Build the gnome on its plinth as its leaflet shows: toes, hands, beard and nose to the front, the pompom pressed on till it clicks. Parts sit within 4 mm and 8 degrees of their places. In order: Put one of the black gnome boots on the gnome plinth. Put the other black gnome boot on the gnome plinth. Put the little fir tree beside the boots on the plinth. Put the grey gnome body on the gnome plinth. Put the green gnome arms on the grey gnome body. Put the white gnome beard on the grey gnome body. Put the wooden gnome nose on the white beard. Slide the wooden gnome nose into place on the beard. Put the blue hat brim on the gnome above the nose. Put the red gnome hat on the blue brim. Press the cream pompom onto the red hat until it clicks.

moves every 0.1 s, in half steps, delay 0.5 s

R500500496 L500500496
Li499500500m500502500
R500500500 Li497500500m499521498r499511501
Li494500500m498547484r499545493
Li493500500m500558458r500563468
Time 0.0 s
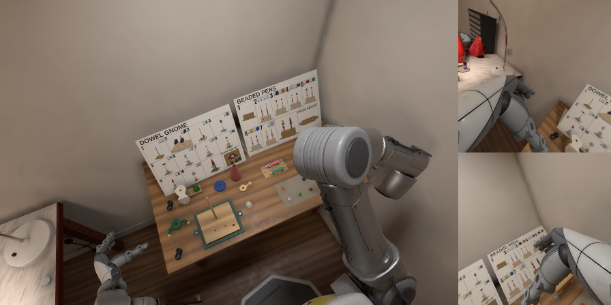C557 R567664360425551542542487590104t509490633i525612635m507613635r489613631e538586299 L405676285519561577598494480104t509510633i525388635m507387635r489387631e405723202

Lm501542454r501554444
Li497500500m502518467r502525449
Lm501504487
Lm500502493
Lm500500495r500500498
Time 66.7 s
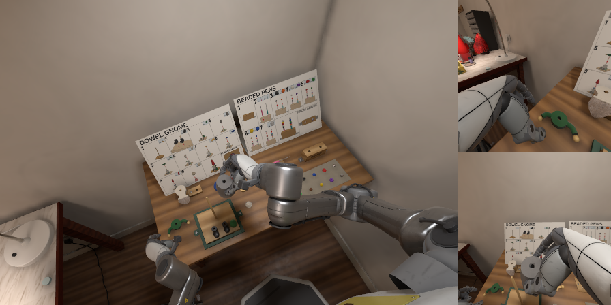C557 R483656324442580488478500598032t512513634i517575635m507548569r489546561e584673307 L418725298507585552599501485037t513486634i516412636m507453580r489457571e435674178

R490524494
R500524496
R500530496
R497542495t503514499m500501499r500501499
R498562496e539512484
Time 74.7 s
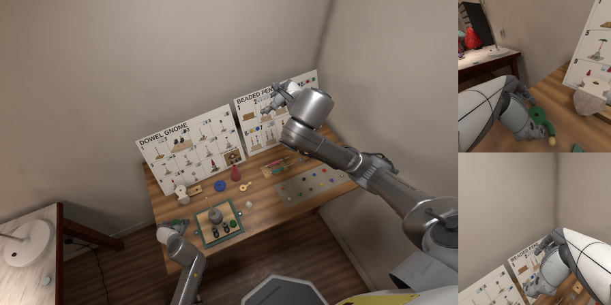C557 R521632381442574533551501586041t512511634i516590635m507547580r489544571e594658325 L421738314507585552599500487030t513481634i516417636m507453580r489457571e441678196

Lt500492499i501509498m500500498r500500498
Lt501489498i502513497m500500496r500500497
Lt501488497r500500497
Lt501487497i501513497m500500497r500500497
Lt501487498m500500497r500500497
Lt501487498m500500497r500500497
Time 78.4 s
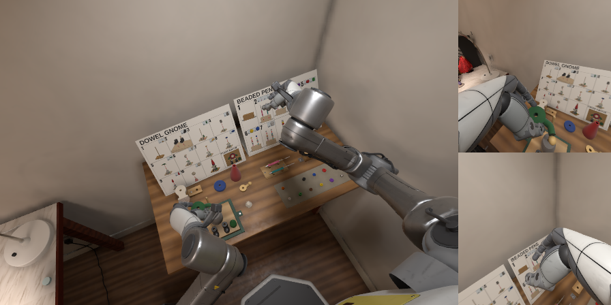C557 R520632381442574533551501586017t515527634i516574635m507547580r489544572e594658325 L461666308519585550594499465024t514478634i516425635m507451567r489454560e438674209

L497522495t499487498
L497532495t499487498
L500548496t499487498
L501564497t499487497e507508483
L501578497t499487497e506508481
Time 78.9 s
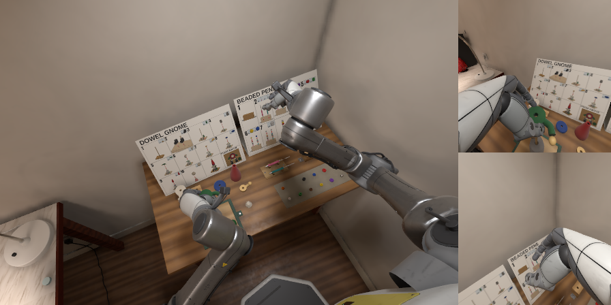C557 R521632382442574533551501586017t515527634i516574635m507547580r489544572e594658325 L465671319519585549594499465024t514478634i516425635m507451567r489454560e442673217

L500586496t499487497e510510479
L500588496t499488498e511512481
L500588496t499488498e512510485
L500586496t499488498e515508490
L500576496t499487498e513506495
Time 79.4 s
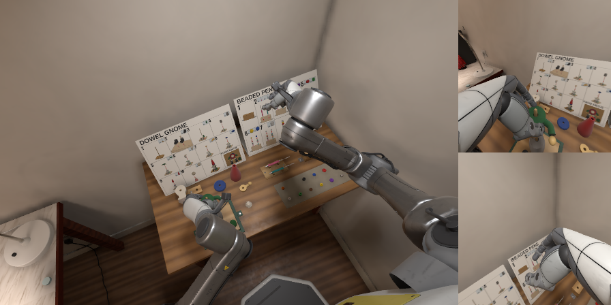C557 R521632381442574533551501586017t515527634i516574635m507547580r489544572e594658325 L465681319519585549594499465024t514478634i516425635m507451567r489454560e443675211

L500558496t498487498
L498540496t498487498
L498528496t498487498
L500518496t498487498
Lt498487497
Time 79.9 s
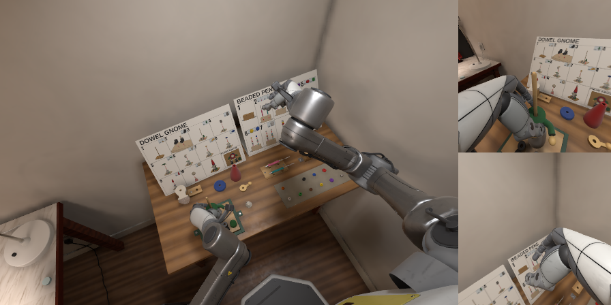C557 R521632381442574533551501586017t515527634i516574635m507547580r489544572e594658325 L465704319519585549594499465024t514478634i516425635m507451567r489454560e445678203

Lt498487497
L499502498t498487497
Lt498488498
Lt499494499i501506499
L499498498t500499500i500499500
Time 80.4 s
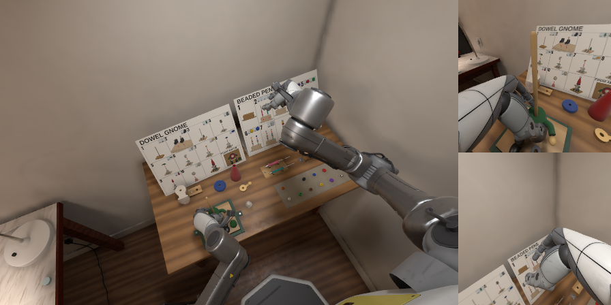C557 R521632381442574533551501586017t515527634i516574635m507547580r489544572e594658325 L465715319519585549594499465024t514478634i516425635m507451567r489454560e447680201

Lt500501500
Li500499500
Lt500501500
Lt500501500i500499500
Lt499505500i500495500m500500501r500500501
Lt499507500i500490500m500501506r500502505
L498488492t499508500i500489500r500503507
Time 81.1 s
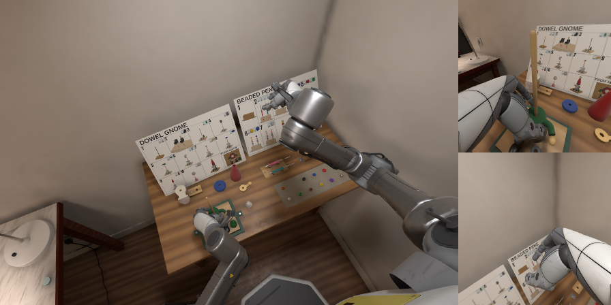C557 R521632381442574533551501586017t515527634i516574635m507547580r489544572e594658325 L465715319519585549594499465027t514480634i516423635m507451567r489454560e447680201

L494466485t499505500m500500506r500503507
L480454470t500501500m500500506r500501506e478492496
L459454451502498499500m500501506r500500504e465488475
L437470465504494500500m500501505e466486477
L417494504508490498500r500500501e473484505
L406512541510488497500r500500501e478484532
L402518555510486497500e484486544
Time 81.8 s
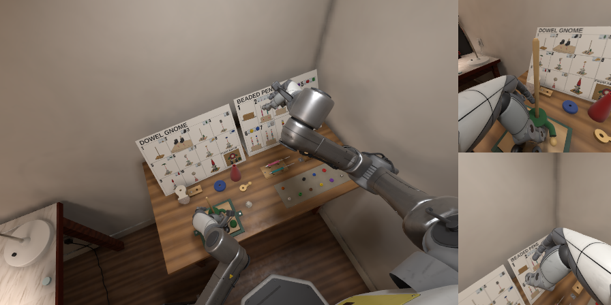C557 R521632382442574533551501586017t515527634i516574635m507547580r489544572e594658325 L465712318519585549594499465040t512488634i516411635m507452573r489457567e446679200

L404518554511486499500e488488547
L408516549511486499500e490488550
L420512541511488499500e493490548
L437510530508490498500e500492543
L462506517e503494537
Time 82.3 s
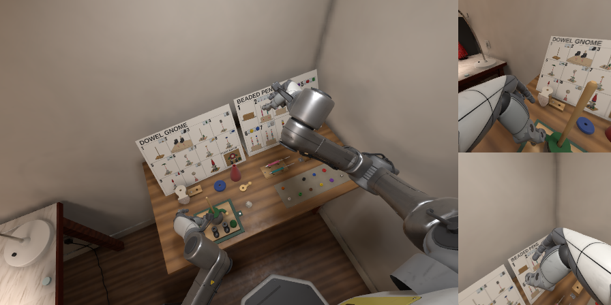C557 R520632381442574533551501586017t515527634i516574635m507547580r489544572e594658325 L447706316517582554596499471040t512488634i516411635m507453580r489457571e438676195

L485502506503496501500e505496527
L497500499
hold
hold
L503512519
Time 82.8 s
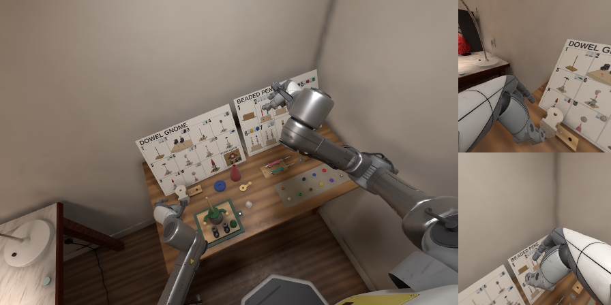C557 R520632381442574533551501586017t515527634i516574635m507547580r489544572e594658325 L425710329513577562598499481040t512488634i516411635m507453580r489457571e434673203

L507524544
L510534564500498500500
L512542568
L510544551
L507540526e525492557
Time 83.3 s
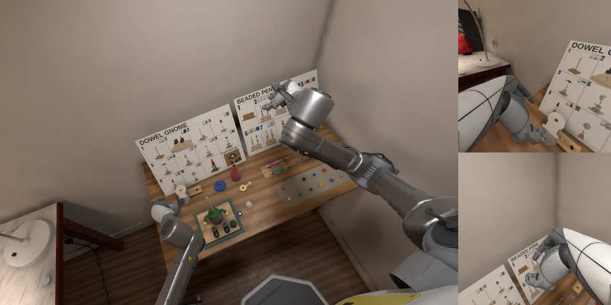C557 R521632381442574533551501586017t515527634i516574635m507547580r489544572e594658325 L423710330511577563598500483040t512488634i516411635m507453580r489457571e434673204

L502524508
hold
hold
hold
Li500502500
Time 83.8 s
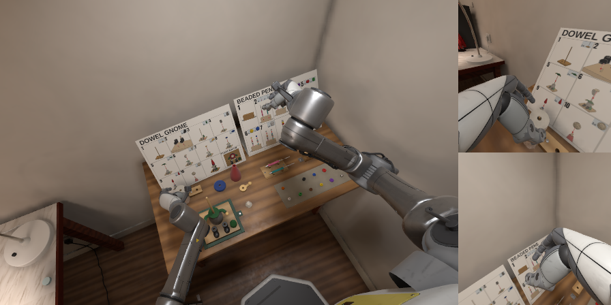C557 R521632382442574533551501586017t515527634i516574635m507547580r489544572e594658325 L426720345511577563599500483040t512488634i516411635m507453580r489457571e442673219

Lt500497500i500505500
hold
Li500505500
Lt500498500i500505500
Li500505500
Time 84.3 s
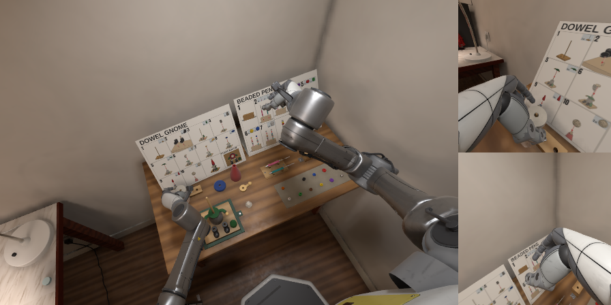C557 R520632381442574533551501586017t515527634i516574635m507547580r489544572e594658325 L426723347511577563599500484040t512488634i516411635m507453580r489457571e443672221

Lt500498500i500505500
Lt500497500i500505500
Lt500496500i500505500
Lt501496500i500506500
Li500504499
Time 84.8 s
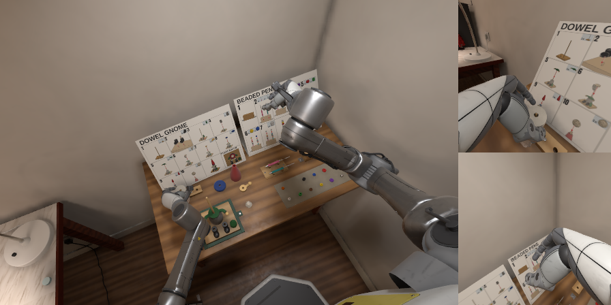C557 R521632381442574533551501586017t515527634i516574635m507547580r489544572e594658325 L426723347511577563599500484034t513485634i516417635m507453580r489457571e443672221

Lt500493499i501508498m500500498r500500498
Lt501488498i502511497m500500496r500500497
Lt501488498r500500497
Lt501487498i501511498m500500497r500500497
Lt501488498m500500497r500500497
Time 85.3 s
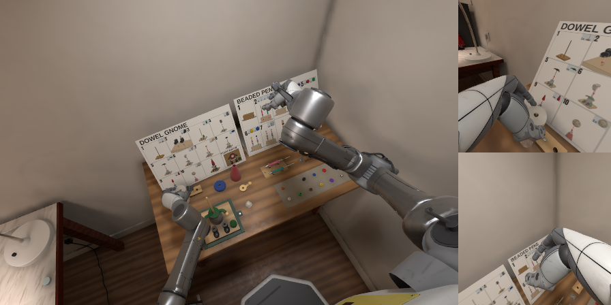C557 R521632381442574533551501586017t515527634i516574635m507547580r489544572e594658325 L426723347511577563599500484029t513483634i516423636m507453580r489457571e443672221

Lt501488498i501512498m500500497r500500497
Lt500488499m500500497r500499497
Lt500488499m500500497r500499497
L500496496t500488499m500500497r500499497
L500476496t501487498m500500497r500499497
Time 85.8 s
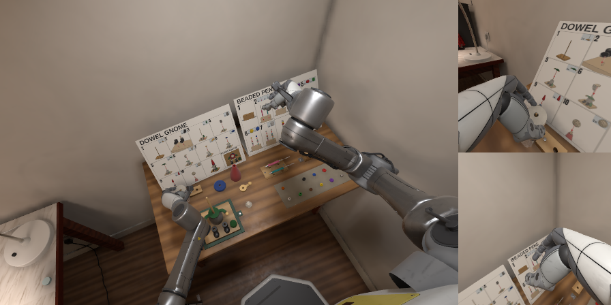C557 R521632381442574533551501586017t515527634i516574635m507547580r489544572e594658325 L426723347511577563599500484027t513482634i517424635m507453576r489457567e443672221

L502454495t501487498m500499497
L512434485t501487498r500499498
L525424469t501488498m500499498r500498499e487498493
L541424452t501488498e490504480
L554426439t501488498e498508474
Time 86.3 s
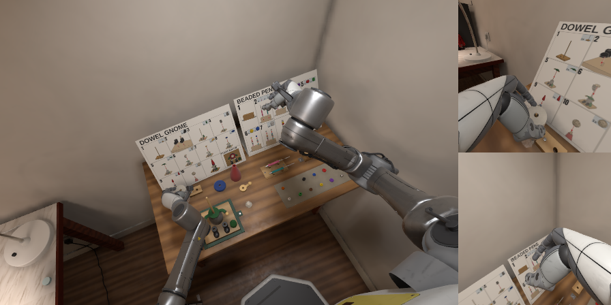C557 R521632381442574533551501586017t515527634i516574635m507547580r489544572e594658325 L426723347511577563599500484027t513482634i516424635m507453571r489456563e443672221

L560428433t501488498e508510476
L560428433t501488498e511510481
L560428433t501488498e513510486
L560428433t501488498e514510493
L560430433t501488498e517510498
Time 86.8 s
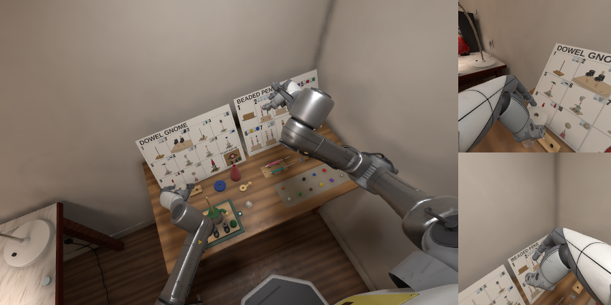C557 R521632381442574533551501586017t515527634i516574635m507547580r489544572e594658325 L432704339511577563599500484028t513482634i516424635m507452567r489453560e439673215

L558428434t501488498e519508506
L559430436t501488499e522508513
L557434439t501488499e523508519
L546448449t501488499
L531462464498502501500t501487498
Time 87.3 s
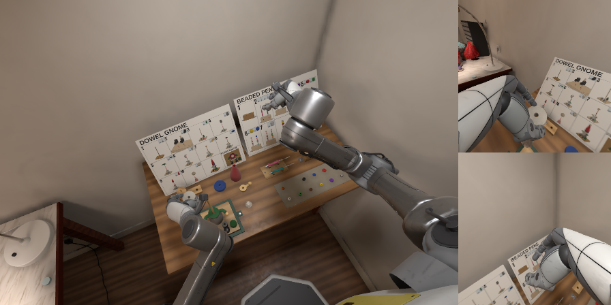C557 R521632381442574533551501586017t515527634i516574635m507547580r489544572e594658325 L448685322510576564599500484028t513482634i516424635m507452567r489453560e441676206

L517480480t501487498
Lt501487498
Lt501488498
Lt501488498
L500502500t501488498
